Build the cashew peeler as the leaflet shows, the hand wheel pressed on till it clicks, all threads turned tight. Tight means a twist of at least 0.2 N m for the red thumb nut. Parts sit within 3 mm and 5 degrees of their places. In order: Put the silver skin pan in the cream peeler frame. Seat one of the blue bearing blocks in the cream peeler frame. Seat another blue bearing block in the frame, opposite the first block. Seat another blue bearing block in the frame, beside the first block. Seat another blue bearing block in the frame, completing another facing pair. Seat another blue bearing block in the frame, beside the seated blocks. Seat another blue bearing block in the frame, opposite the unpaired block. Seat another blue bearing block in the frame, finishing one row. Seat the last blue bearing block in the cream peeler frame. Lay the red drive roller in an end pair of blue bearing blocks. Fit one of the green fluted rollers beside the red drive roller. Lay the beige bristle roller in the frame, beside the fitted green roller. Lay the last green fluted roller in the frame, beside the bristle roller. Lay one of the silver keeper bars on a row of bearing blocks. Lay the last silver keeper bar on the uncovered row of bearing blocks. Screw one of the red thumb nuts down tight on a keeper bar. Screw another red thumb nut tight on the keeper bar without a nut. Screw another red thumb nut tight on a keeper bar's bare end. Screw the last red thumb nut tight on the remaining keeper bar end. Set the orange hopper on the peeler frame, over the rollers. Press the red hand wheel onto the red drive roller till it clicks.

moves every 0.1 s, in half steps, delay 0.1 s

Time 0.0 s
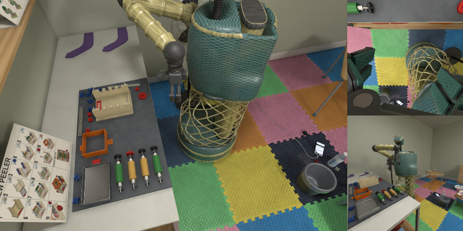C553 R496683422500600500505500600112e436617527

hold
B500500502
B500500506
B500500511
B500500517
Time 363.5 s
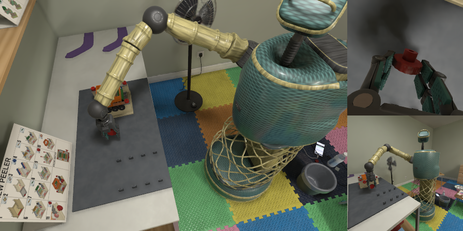C553 R403734397499600505597500525052e473618473

R443478557496500498500
R451482551496500498500
R462486539497500500500
R472488528498500501500
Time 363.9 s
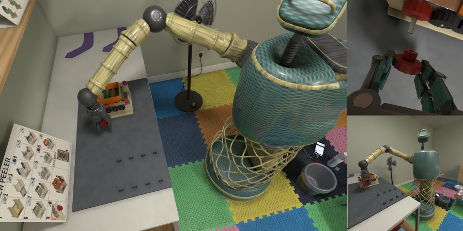C553 R391729409501600501597499525052e472622483

R483490517
hold
hold
hold
R502498499500498500500
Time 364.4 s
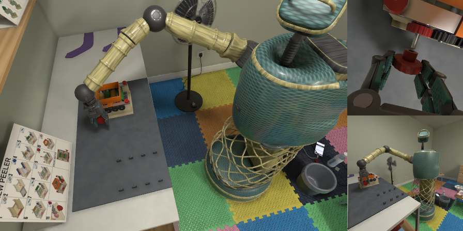C553 R388728412500600500597500525052e472623484

R503498497498496501500
R503498497
hold
R500498503
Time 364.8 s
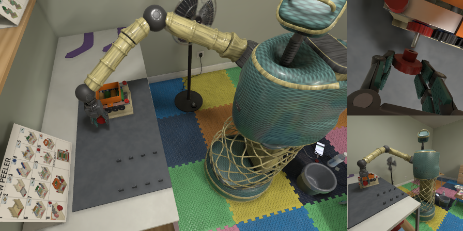C553 R389728412499600500596501527052e472622485

R498498507
R498500510
R497500513e497508513
R497500513
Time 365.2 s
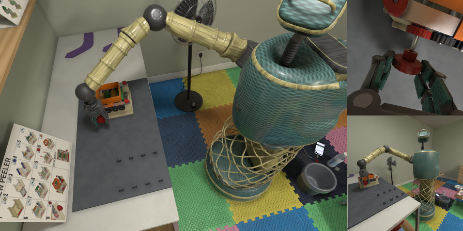C553 R388728413499600500596501527052e472622486

R499498511
R499498508
R498500510
R498500510
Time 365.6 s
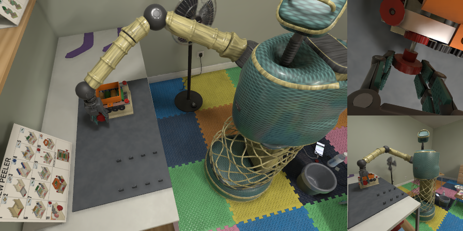C553 R388728416499600500596501527052e472623489

R498500510
R498500510
R499500511
R499500511
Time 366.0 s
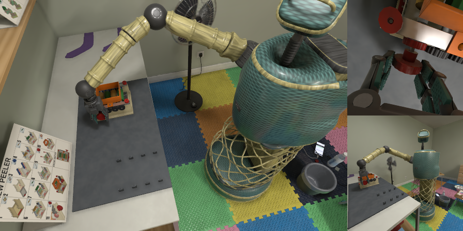C553 R387728417499600500596501527052e472623489

R498500510
R496500511
R500500500500500500500
hold
hold
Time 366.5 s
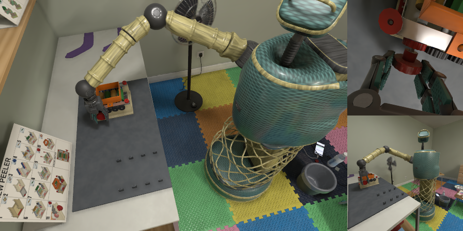C553 R387728418500600499596501527052e473623490

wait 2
R500500500
R500500497
R501500492
R503500487
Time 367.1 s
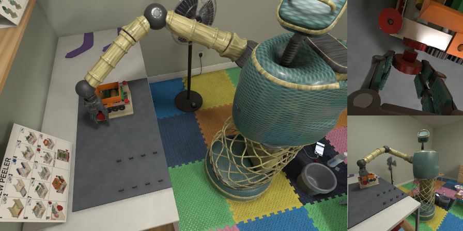C553 R387728417500600499596501527052e473623489

R502500490502500499500
hold
hold
R502500499
R501500504
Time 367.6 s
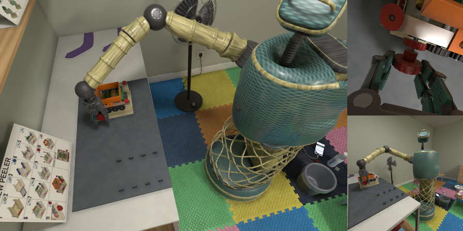C553 R387728417500600500596500527052e472623488

hold
R500500503
R501500504
R500500503
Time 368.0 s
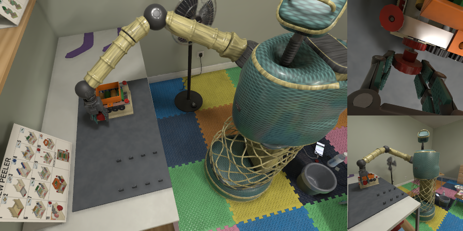C553 R387728417500600500596500527052e472623488

R498500501500500500518
R500500500
hold
hold
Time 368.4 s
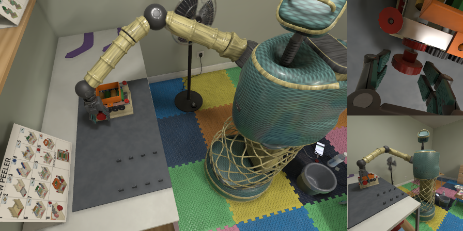C553 R387728417500600500596500527070e472623489

R500496500
R500480500
R500458497
R502436493e512474505
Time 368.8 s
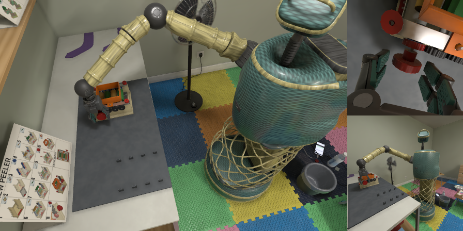C553 R387723418500600500596500527070e474620489

R502422490e515470506
R504420483e516466497
R508426472e514468486
R507440468e512476483
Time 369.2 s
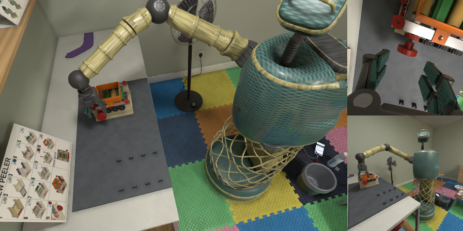C553 R388709415500600500596500527070e476615489

R506454472
R504474486
R502490496
R500500497
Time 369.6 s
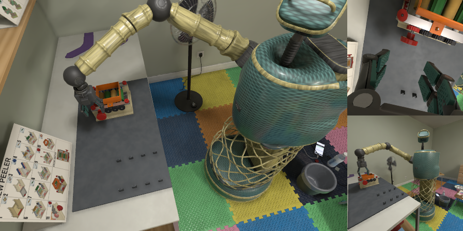C553 R389700410500600500596500527070e478611486

hold
hold
hold
hold
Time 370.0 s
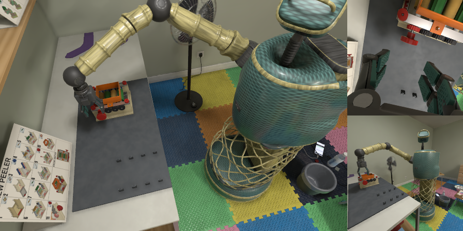C553 R389700410500600500596500527070e478611485

hold
hold
hold
hold
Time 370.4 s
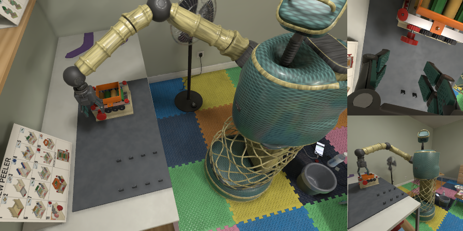C553 R389700410500600500596500527070e478611485

hold
hold
hold
hold
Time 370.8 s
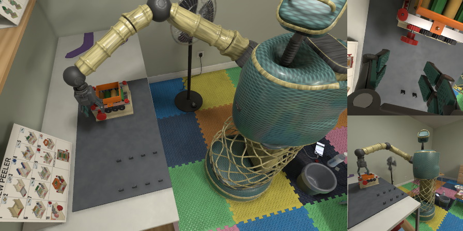C553 R389700410500600500596500527070e478611485

done
